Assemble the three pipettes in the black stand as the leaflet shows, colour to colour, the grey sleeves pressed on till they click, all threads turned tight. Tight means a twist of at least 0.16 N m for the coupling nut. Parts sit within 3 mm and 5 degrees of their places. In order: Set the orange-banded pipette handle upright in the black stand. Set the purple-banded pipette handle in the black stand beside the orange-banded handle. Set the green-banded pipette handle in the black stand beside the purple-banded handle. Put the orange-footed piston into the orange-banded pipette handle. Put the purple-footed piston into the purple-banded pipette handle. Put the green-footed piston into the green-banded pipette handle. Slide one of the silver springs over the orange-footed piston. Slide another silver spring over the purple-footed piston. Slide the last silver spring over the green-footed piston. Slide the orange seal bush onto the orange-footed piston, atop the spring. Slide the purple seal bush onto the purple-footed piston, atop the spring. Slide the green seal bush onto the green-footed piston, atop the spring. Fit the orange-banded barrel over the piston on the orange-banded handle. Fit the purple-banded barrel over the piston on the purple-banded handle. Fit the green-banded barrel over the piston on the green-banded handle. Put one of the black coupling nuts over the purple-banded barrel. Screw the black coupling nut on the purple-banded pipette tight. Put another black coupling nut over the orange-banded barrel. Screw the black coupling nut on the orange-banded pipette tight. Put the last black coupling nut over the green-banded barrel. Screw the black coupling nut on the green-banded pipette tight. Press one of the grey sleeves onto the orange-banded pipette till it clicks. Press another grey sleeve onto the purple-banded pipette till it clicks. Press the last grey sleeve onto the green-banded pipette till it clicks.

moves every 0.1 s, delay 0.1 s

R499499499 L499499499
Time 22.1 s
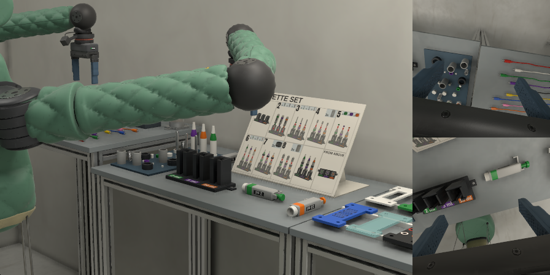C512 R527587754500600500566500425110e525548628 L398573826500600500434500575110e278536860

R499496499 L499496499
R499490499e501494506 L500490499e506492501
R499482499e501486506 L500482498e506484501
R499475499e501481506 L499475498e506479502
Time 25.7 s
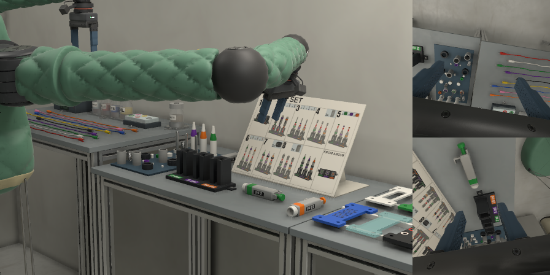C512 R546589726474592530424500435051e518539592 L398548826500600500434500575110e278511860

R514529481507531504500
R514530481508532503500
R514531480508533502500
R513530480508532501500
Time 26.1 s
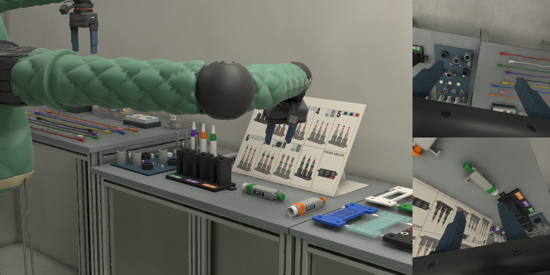C512 R553605717491586550402500482051e508546573 L398548826500600500434500575110e278512860

R513530480509532500500
R514530480509532499500
R514530481508532498500
R513527482507530497500
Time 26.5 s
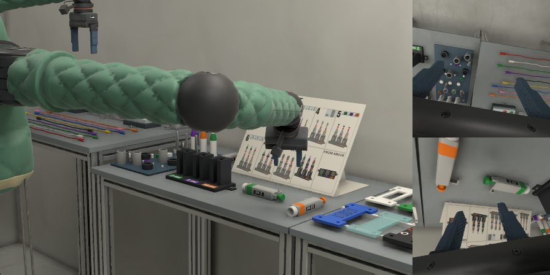C512 R559617709514580559403500523051e502548564 L398548826500600500434500575110e278512860

R512526483506528497500
R511526482506528497500
R510521485505524496500
R507515489504518496500e504504505
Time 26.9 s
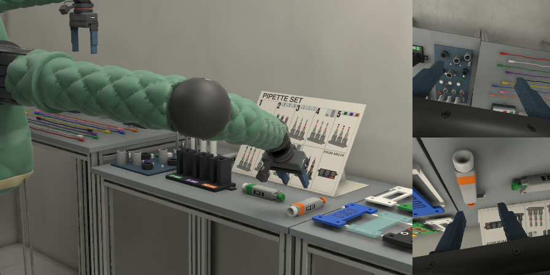C512 R565628702540573555420500560051e499551559 L398548826500600500434500575110e278512860

R505509493503512497500e505501506
hold
R499499499500502500500
hold
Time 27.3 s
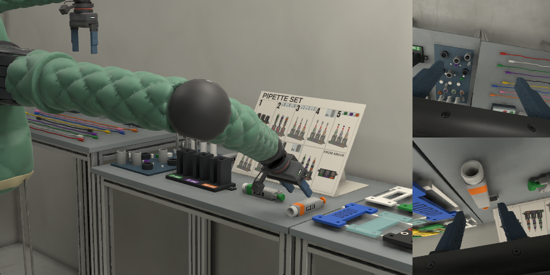C512 R567632700550570551429500570051e499552559 L398548826500600500434500575110e278512860

hold
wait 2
R498497500
hold
R498497500
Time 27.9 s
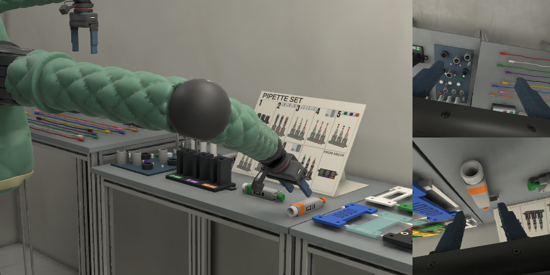C512 R567632699550570550429500571051e499552559 L398548826500600500434500575110e278512860

hold
hold
R499504501
R499511502
R499521502
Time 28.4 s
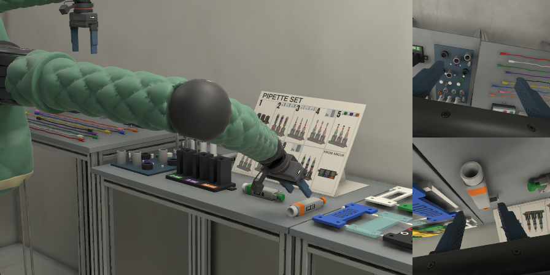C512 R567633700550570550429499571051e499552559 L398548826500600500434500575110e278512860

R499526501
R499524500
R498515500500499500460
R498506500500499500460
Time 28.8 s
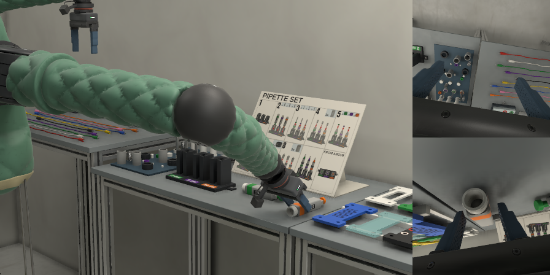C512 R567644700550571551429499571051e501554562 L398548826500600500434500575110e278512860

R498500500500500499460
R499498500500500499466
R499497500500500500500
R499492501
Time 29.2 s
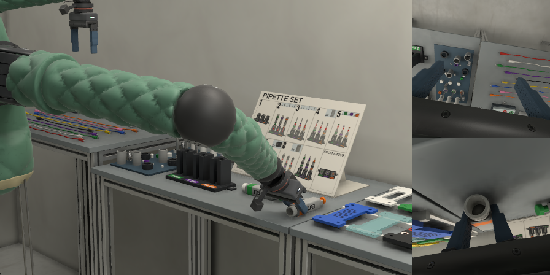C512 R567645700550570551429500570029e501555563 L398548826500600500434500575110e278512860

R497485502499499501500
R491474509495494504500
R485466517491489507500
R478465527486483510500
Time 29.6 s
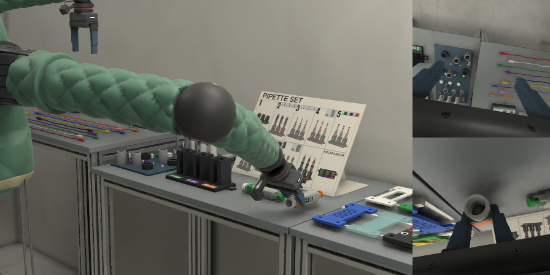C512 R565638703544575550425500566029e501553562 L398548826500600500434500575110e278512860

R472469533483479512500e526486537
R470471536480477512500e530485546
R470470536479477511500e532487553
R470471535478477509500e531486560
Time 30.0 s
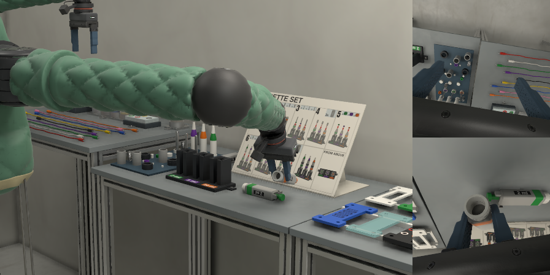C512 R554625716517591538409501541029e509548574 L398548826500600500434500575110e278512860

R469469535477476507500e531482567
R470470534477477504500e528480571
R471471534477477502500e525480576
R472471534476477500500e521479580
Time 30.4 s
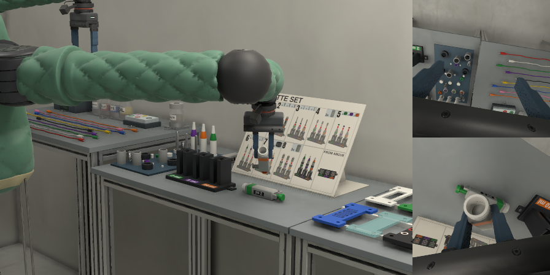C512 R541614730501600509400500507029e520541598 L398548826500600500434500575110e278511860

R473470533477478498500e516476581
R472471534477478496500e511475582
R474471533477478495500e505473581
R473471534478477493500e499470582
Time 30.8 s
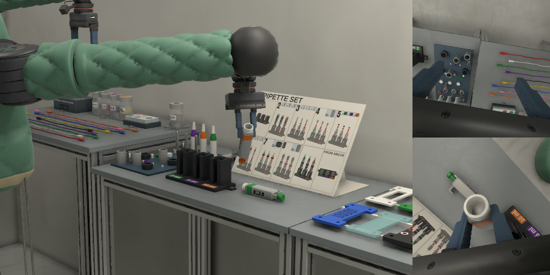C512 R529600746509596472405500470029e526527636 L398548826500600500434500575110e277511860

R474470533479478491500e491459581
R473469534479477489500e485455582
R475475532481478488500e481464576
R477493529485480488500e478470570
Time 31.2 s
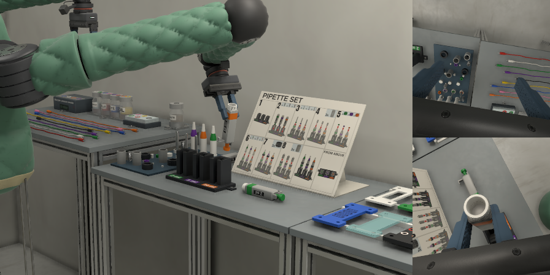C512 R517589761535581452420500441029e520509667 L397548827500600500434500575110e277511860

R483510522488484490500e480481560
R491516511493491494500e488497540
R498516503e497508519
R501509498
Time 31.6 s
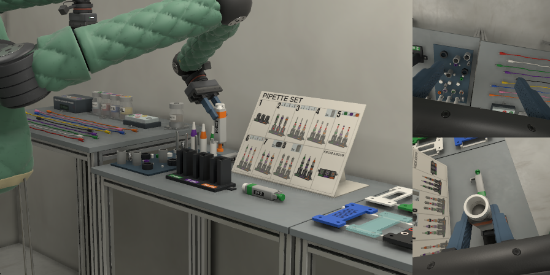C512 R512594768550570450429500429029e515503681 L397548827500600500434500575110e278511860

R500502498
hold
hold
R499504499
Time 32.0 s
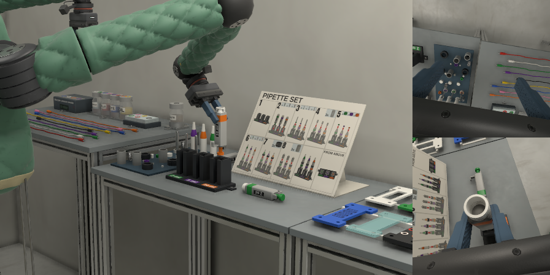C512 R513595767550571450429500429029e515505682 L398548826500600500434500575110e278511860

R500512497
R501519497
R501522498
R500526498
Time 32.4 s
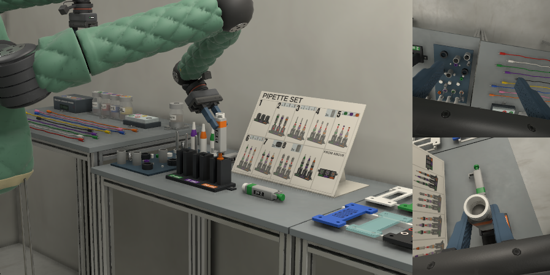C512 R513603767550571450429500429029e516509684 L398548826500600500434500575110e278511860

R499528498
R499527499
R499525498
R500519499
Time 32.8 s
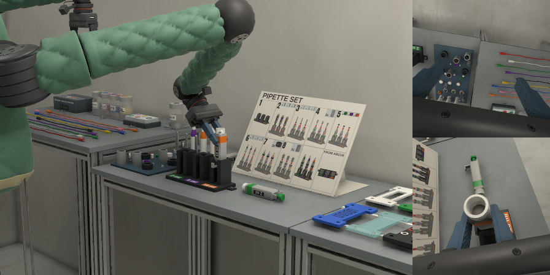C512 R513613767550570450429500429029e516514686 L398548826500600500434500575110e278511860

R500512499501500500517
hold
hold
hold
hold
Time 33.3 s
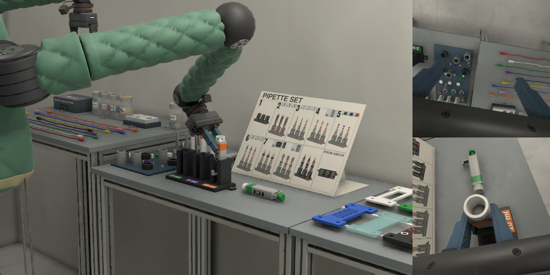C512 R513618767550571450429501429029e517518688 L398548826500600500434500575110e278511860

hold
hold
R500499498
hold
hold
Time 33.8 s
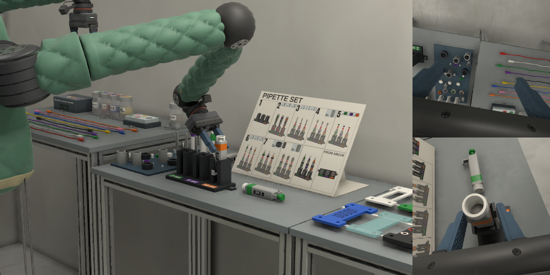C512 R513618767550571450429501429046e517518687 L398548826500600500434500575110e278511860

hold
hold
hold
R501499497
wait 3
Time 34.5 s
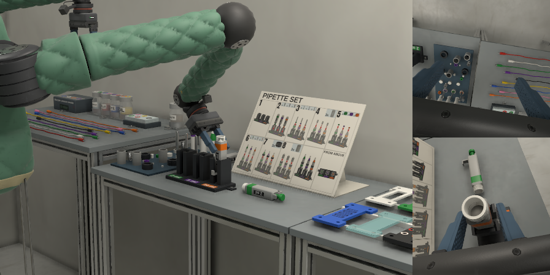C512 R513618767550571450429501429046e517518687 L398548826500600500434500575110e278511860

R497493501
R494486505
R489475510e493490513
R485468515501501501500e491487516
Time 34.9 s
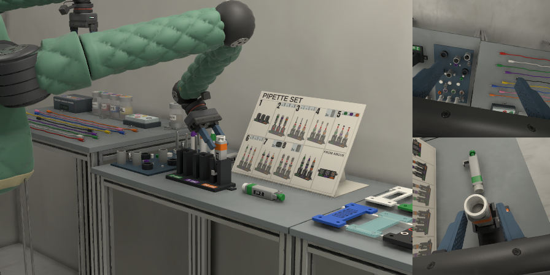C512 R511613769550571450429501429046e516515689 L398548826500600500434500575110e278511860

R485471524505507505500
R489481531510514509504
R496497533515519511500
R502509533519522512500
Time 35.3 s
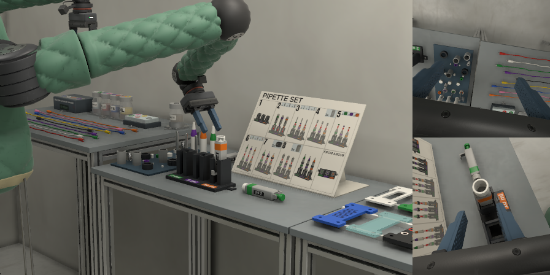C512 R506605782534582453418501443050e515516691 L397548826500600500434500575110e278511860

R505516531521523511500
R505516531523524510500
R504516533524524508500
R504515532523523505500
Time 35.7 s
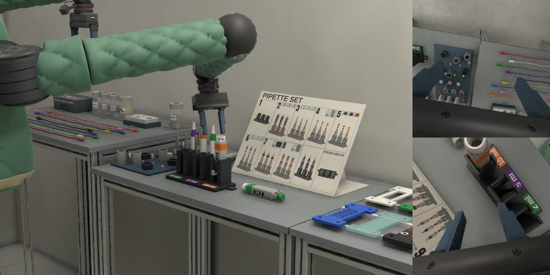C512 R508611794510595471405500470050e518525688 L398548826500600500434500575110e278511860

R504516533524523503500e505526494
R505516533525523502500e504523495
R506515533525524500500e504524494
R506516533524524497500e503524496
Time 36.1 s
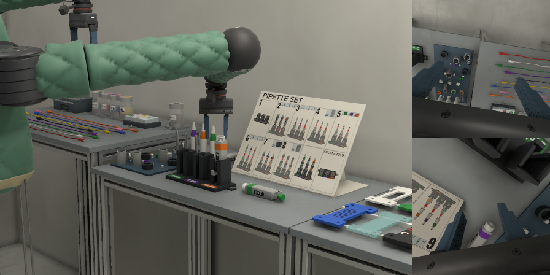C512 R510618809500600503400500504050e521533684 L397548826500600500434500575110e278512860

R506515532524523495500e501518501
R506516533524523493500e499519506
R506515533523523491500e497520512
R505514533523524489500e494520520 Le506499501
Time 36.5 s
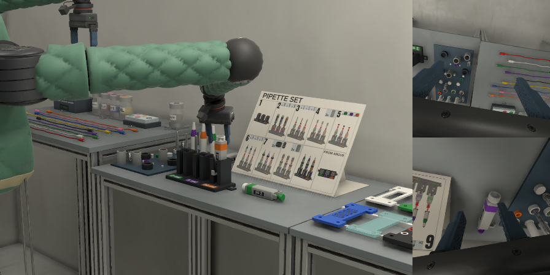C512 R513625825517592536409500541050e521542683 L398548826500600500434500575110e277511860

R505514532521523487500
R505514531520522486500 L500499498
R505510524515517488500
R503506515510512491500
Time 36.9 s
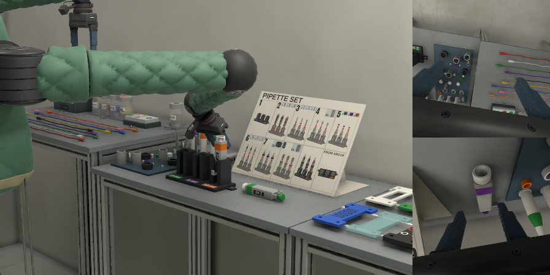C512 R515631837542577549424500565050e519548690 L398548827500600500434500575110e278511860

R500502507506507495500
hold
hold
R500499498
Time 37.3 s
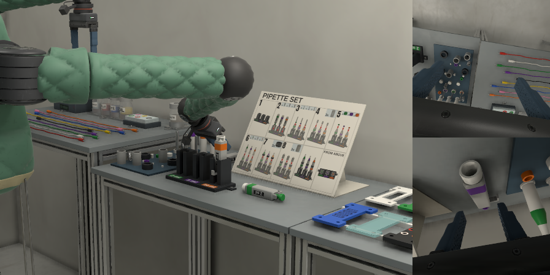C512 R515632840550571550430500571050e517553695 L398548826500600500434500575110e278511860

hold
hold
hold
R500499499
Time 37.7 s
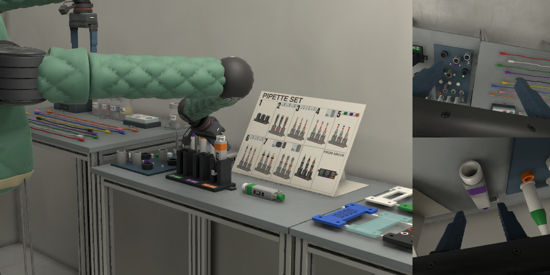C512 R515632840550571550430500571050e517553695 L398548827500600500434500575110e278511860

hold
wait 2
R499504498
R499511498
R499521498500499500500e495516510
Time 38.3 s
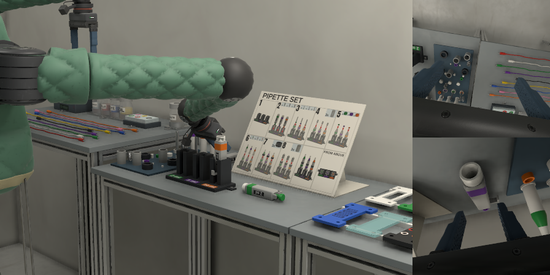C512 R515634840550571550430500571050e517554695 L398548826500600500434500575110e278511860

R500524499e495517508
R500522499e495515508
R499514498500500500460
R499506498500500500460
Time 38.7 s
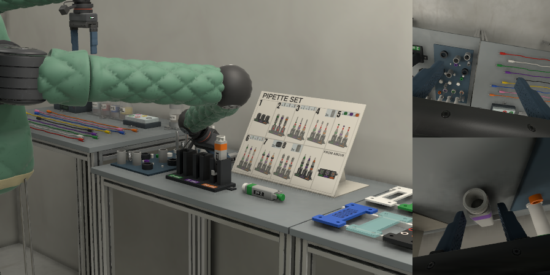C512 R515644840550571550429500570050e516559696 L398548826500600500434500575110e278511860

R500501498500500500460
R500498499500500500460
R500498499500500500471
hold
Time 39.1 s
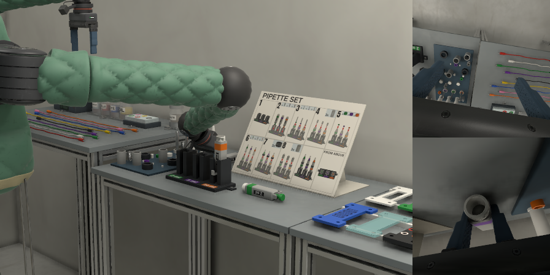C512 R515645840550571550429500570029e516560697 L398548826500600500434500575110e278511860

R500497498
R500491498
R499483496499498501500
R496472489494492505500
R493464480489486509500
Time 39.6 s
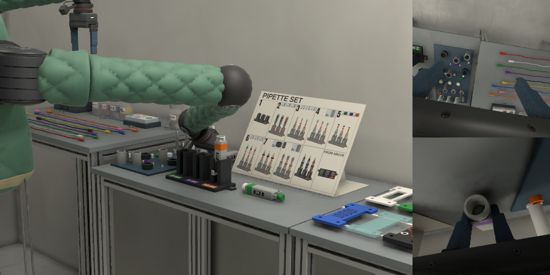C512 R515641839547572550427500569029e517555694 L398548827500600500434500575110e278511860

R492463473484481512500e508461482 Le505502502
R490466468480477513500e505463485 Le505502502
R489468467478475513500
R488469467477475511500
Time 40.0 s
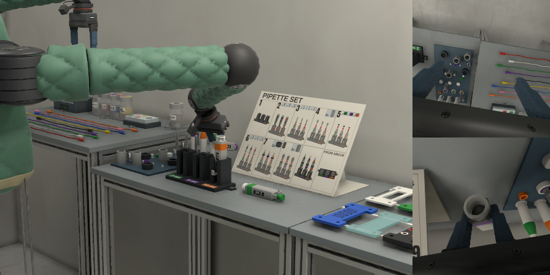C512 R512626827522589540411502545029e521539685 L398548826500600500434500575110e278511860

R489469466476475509500
R489468466475474507500
R489468466475475504500
R489468465474475501500
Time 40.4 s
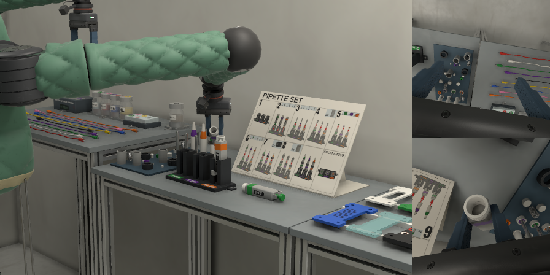C512 R507614814501599510400501509029e520530685 L398548827500600500434500575110e278511860

R490468465474475499500
R490467465474475497500
R490467465474475494500
R491468465475475492500e484469522
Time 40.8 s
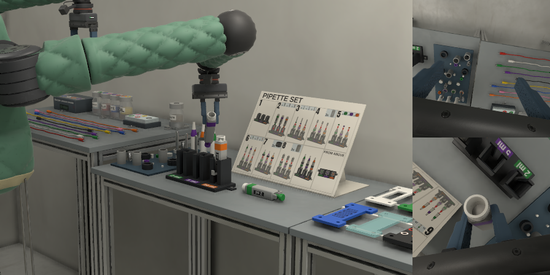C512 R504601800507597475404501473029e516518691 L398548826500600500434500575110e278511860

R492468465476474489500e482464521
R492472466478475488500e477455521
R492486469480477487500e477461522
R494502473483481487500e482479522
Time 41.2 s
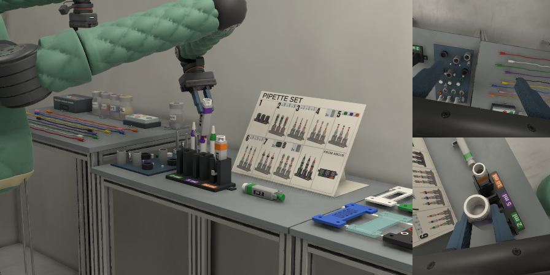C512 R501591788531584455417501444029e510504695 L398548826500600500434500575110e278511860

R497513483490488492500
R499515493496495497500
R501510497
hold
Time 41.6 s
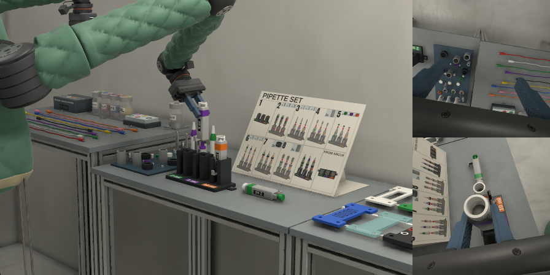C512 R499594781550571450429500429029e506499699 L398548826500600500434500575110e278511860

hold
hold
hold
hold
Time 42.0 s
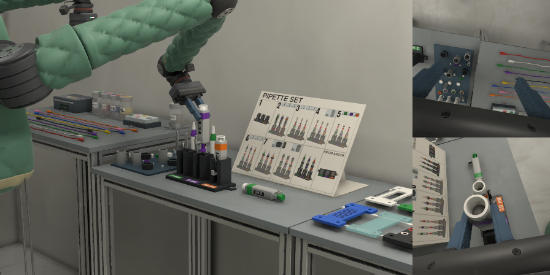C512 R499596781550571450429500429029e506499699 L398548826500600500434500575110e278511860

hold
hold
R500498498
hold
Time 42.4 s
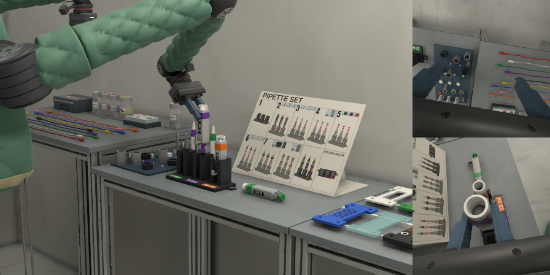C512 R499596781550571450429500429029e506499699 L398548826500600500434500575110e278511860

hold
hold
R500504499
R500511499499500499500
